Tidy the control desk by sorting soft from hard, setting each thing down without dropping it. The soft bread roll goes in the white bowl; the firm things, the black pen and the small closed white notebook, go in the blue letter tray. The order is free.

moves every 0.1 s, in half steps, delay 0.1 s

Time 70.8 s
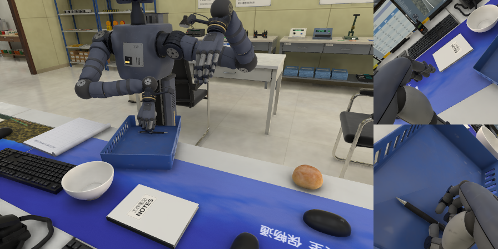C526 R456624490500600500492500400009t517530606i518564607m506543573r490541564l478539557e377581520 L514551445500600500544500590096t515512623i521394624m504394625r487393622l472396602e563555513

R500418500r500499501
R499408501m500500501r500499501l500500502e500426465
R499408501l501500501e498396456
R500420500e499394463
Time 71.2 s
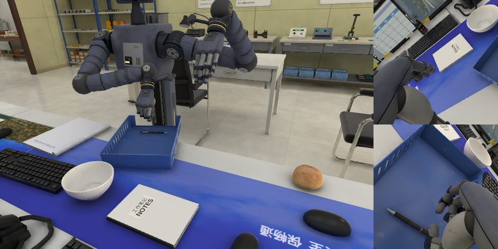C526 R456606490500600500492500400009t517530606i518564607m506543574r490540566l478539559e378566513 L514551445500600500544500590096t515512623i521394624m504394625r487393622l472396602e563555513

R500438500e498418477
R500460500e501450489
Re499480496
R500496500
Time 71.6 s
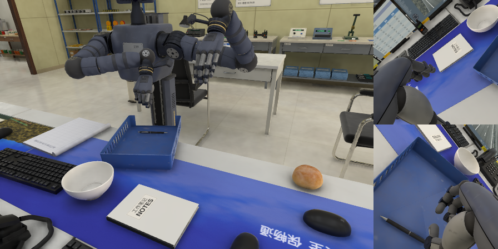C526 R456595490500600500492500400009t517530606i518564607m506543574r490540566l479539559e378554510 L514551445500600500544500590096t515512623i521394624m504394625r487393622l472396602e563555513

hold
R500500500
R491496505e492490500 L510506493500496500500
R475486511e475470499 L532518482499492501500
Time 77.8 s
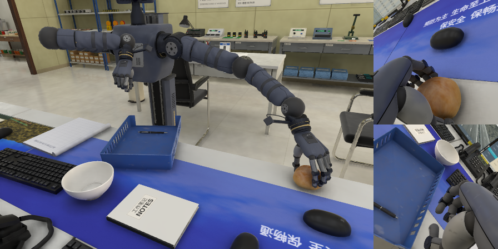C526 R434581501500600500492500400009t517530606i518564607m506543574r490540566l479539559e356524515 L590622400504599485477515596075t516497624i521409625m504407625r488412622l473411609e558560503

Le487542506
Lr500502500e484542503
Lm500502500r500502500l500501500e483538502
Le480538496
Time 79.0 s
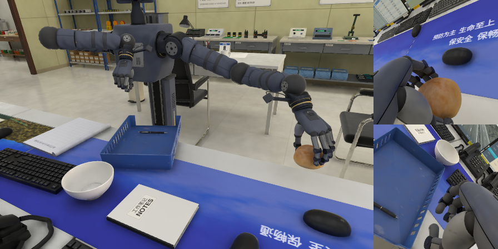C526 R434581501500600500492500400009t517530606i518564607m506543574r490540566l479539559e356524515 L584599400504599485477516596071t515496624i521410625m504409625r488415622l473414609e557566506

L398484498
L391496496504500502500
L391500496
L391500496504500502500
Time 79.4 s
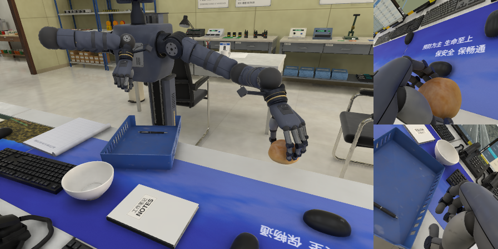C526 R434581501500600500492500400009t517530606i518564607m506543574r490540566l479539559e356524515 L561597399504599487476513596071t515496624i521411625m504409625r488415622l473414609e557567507

L393500497e498488486
L393498497
L393500497503500503500
L391498496504500502500
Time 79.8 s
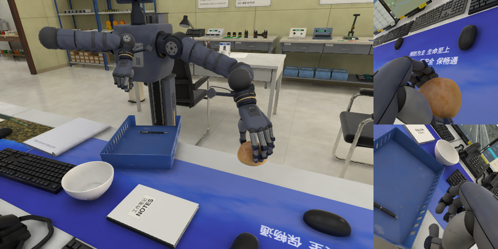C526 R434581501500600500492500400009t517530606i518564607m506543574r490540566l479539559e356524515 L538597398503599489476511596071t515496624i521411625m504409625r488415622l473414609e556565503

L391498496504502502500
L391500496
L391502496503500503500
L391500496
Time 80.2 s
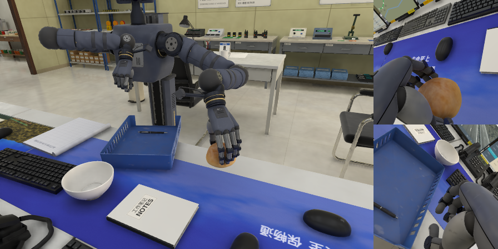C526 R434581501500600500492500400009t517530606i518564607m506543574r490540566l479539559e356524515 L514597397502600492476509597071t515496624i521411625m504409625r488415622l473414609e548569493

L391498496503500500500
L391498496503502500500
L391498496503502500500
L393500497504500502500
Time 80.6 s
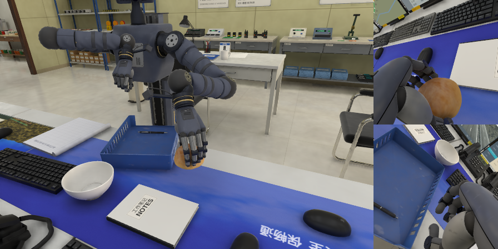C526 R434581501500600500492500400009t517530606i518564607m506543574r490540566l479539559e356524515 L491597396502600494477507597071t515496624i521411625m504409625r488415622l473414609e533577483

L393500497
L393500497501500501500
L391500496503500500500
L391500496
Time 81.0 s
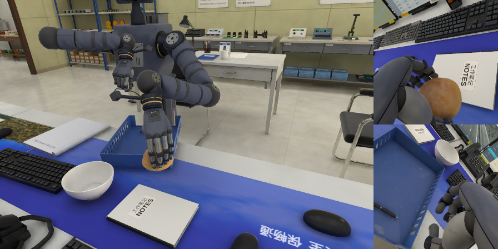C526 R434581501500600500492500400009t517530606i518564607m506543574r490540566l479539559e356524515 L467597395501600496476504597071t515496624i521411625m504409625r488415622l473414609e514580474

L393498497501500501500
L393498497501500501500
L393500497503500500500
L393500497503500500500e410482481
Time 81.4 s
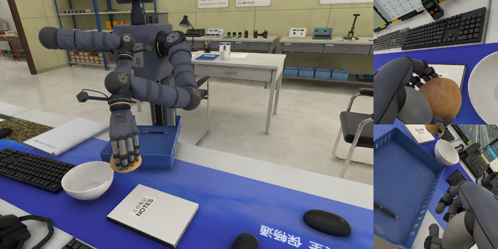C526 R434581501500600500492500400009t517530606i518564607m506543574r490540566l479539559e356524515 L444597395501600498476502597071t515496624i521411625m504409625r488415622l473414609e494580469

L393502497e413478487
L395506495501502501500e413478493
L414520497e426486499
L453536499501500501500
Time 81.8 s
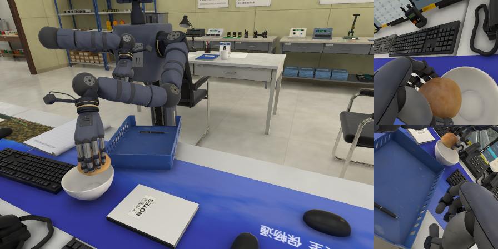C526 R434581501500600500492500400009t517530606i518564607m506543574r490540566l479539559e356524515 L422599394501600500477500597071t515496624i521411625m504409625r488415622l473414609e476575467

L484538501
L500522500
hold
hold
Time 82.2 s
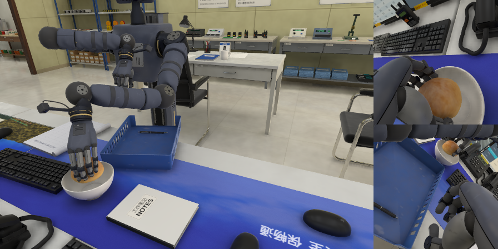C526 R434581501500600500492500400009t517530606i518564607m506543574r490540566l479539559e356524515 L420604394500600500476500597071t515496624i521411625m504409625r488415622l473414609e475577468

hold
L501520499
L502544496
L500556497
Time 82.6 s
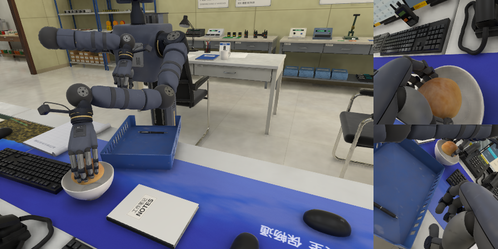C526 R434581501500600500492500400009t517530606i518564607m506543574r490540566l479539559e356524515 L420609393500600500476500597071t515496624i521411625m504409625r488415622l473414609e475578469

L500554500
L499544501
L499532501
L500514500
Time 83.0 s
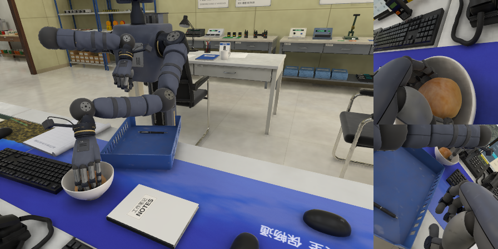C526 R434581501500600500492500400009t517530606i518564607m506543574r490540566l479539559e356524515 L420619393500600500476500597071t515496624i521411625m504409625r488415622l473414609e474582471

hold
Li500501500
hold
hold
hold
L500502500
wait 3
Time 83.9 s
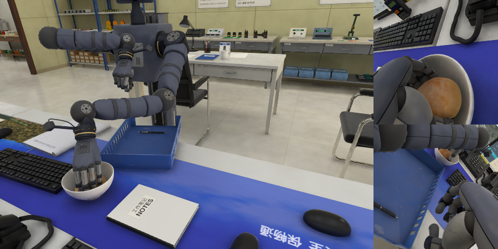C526 R434581501500600500492500400009t517530606i518564607m506543574r490540566l479539559e356524515 L420619393500600500476500597070t515496624i521411625m504410625r488415622l473414609e474582471

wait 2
Lt500499500i500500501m500499500r500499500l500499500
L500500500t500505501i500495501m500495500r500493501l499493499
Lt500510500i500490500m500490500r500486500l499488497
Lt500511500i500492500m500489500r500485500l500491497
Lt500510499i500491499m500490499l501494497
Lt501513498i501489498m500491499l500495498
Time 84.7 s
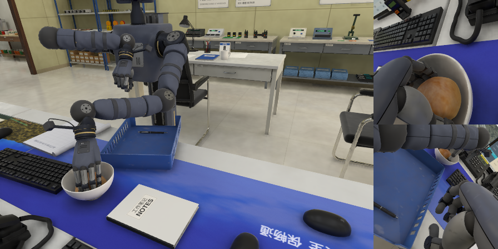C526 R434581502500600500492500400009t517530606i518564607m506543574r490540566l479539559e356524515 L420619393500600500476500597078t514497626i520406627m504404626r488402622l473404606e474582471

Lt502516497i501489498m499491499r500495499l499495497
Lt502518496i501489497l499496498
L501504499t502521495i501488497m499492499r499496499l499498499
L501502499t503523494i501488496l499500500
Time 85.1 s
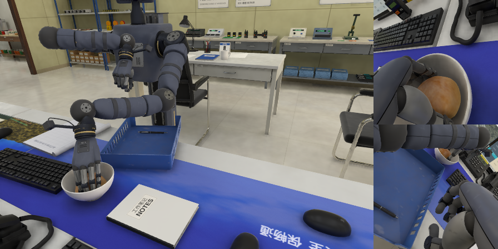C526 R434581502500600500492500400009t517530606i518564607m506543574r490540566l479539559e356524515 L420618393500600500477500597080t513496626i521403627m504399626r488398622l473400604e474582471

L500500500t504525493i501488496
L500496500t504526492i501488496m500493498
L500492500t503526491
L500486500t503525491l501500500
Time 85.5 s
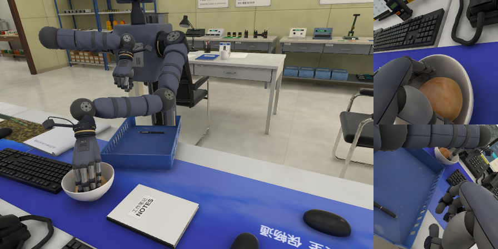C526 R434581501500600500492500400009t517530606i518564607m506543574r490540566l479539559e356524515 L420617393500600500476500597090t515503625i521398625m504398626r487397621l472400605e475581471

L497474500
L497452500t502521493
L499436501r500499500
L499424501t502509496m500502500r500501500e500466482
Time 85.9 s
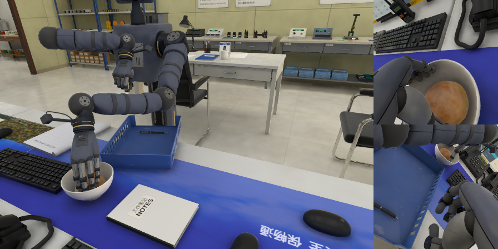C526 R434581501500600500492500400009t517530606i518564607m506543574r490540566l479539559e356524515 L420609393500600500476500597096t517520620i522393623m504393624r487396621l473400605e474578469

L499424501t499492503i499506502m500503501l499498500
L500434500t498486505i499509503m500503501
L500456500m500502501
L500480500t499492503i500504501m500503500
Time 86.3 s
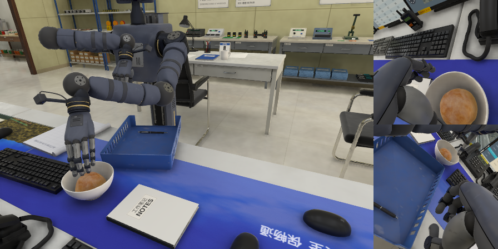C526 R434581501500600500492500400009t517530606i518564607m506543574r490540566l479539559e356524515 L420594393500600500476500597096t516515622i521397625m504396625r487397621l472400604e474572466

Lt501497501i500501500
Lt501497501
Lt499498500i500499500
hold
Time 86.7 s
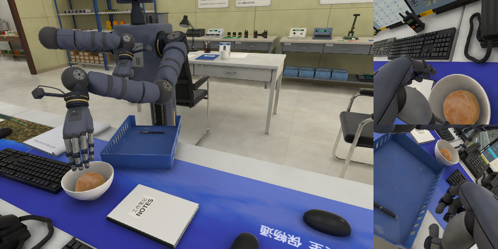C526 R434581501500600500492500400009t517530606i518564607m506543574r490540566l479539559e356524515 L420593393500600500476500597095t516509624i521399625m504398625r487397621l472400605e474572466

Lt499500500
L500502500
hold
hold
hold
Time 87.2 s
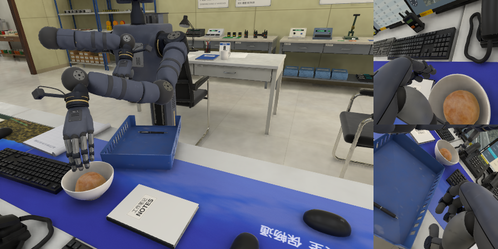C526 R434581501500600500492500400009t517530606i518564607m506543574r490540566l479539559e356524515 L420594393500600500476500597095t515508624i521398625m504398625r487397621l472400605e474572466

Lt504497501i501497499
Lt526481502i503487495m500490500r500497500
Lt551450491i508470484m500474496r498487496l496495497
Lt550423471i511464475m501461487r494470487l489487492
Lt526426463i510471474m502459476r492464478l485481485
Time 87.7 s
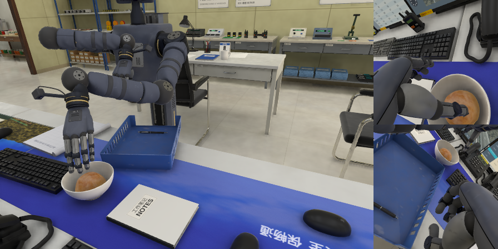C526 R434581501500600500492500400009t517530606i518564607m506543574r490540566l479539559e356524515 L420594393500600500476500597077t566462616i529370610m504372621r485382617l468396603e474572466

Lt503450470m501472478r492471478l485482483
Lt496479486m501487487l488487484
Lt496492496m500495494r498494493
Li500499499
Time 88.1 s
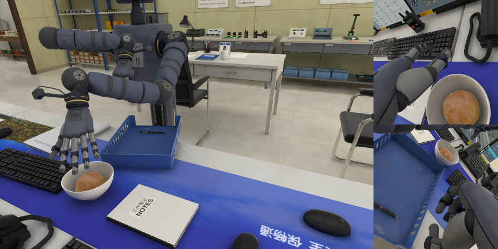C526 R434581501500600500492500400009t517530606i518564607m506543574r490540566l479539559e356524515 L420594393500600500476500597050t570414588i534355594m506344599r477353595l452378585e474572466

L514502495499506499500t499498499i499509511m500507508r501507508l501505505
L536504483496516498500t499499499i498512513m500512513r502511512l502508508
L564506469494526497500r501510510
L584508459492536497500i498510508m500513511r502513510l501505504
